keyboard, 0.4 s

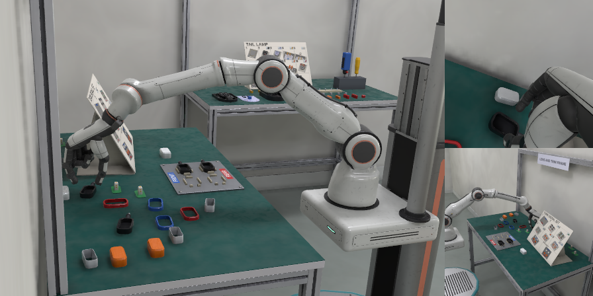R -385 610 1521, 1 100 2, -100 1 3, 30, tips 22 31 176, 22 103 178, 9 62 105, -14 57 94, -31 55 85. Base. Camera 1459, 1 31 95, 100 -4 0

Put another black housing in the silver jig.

> d1 f2 s2 x1
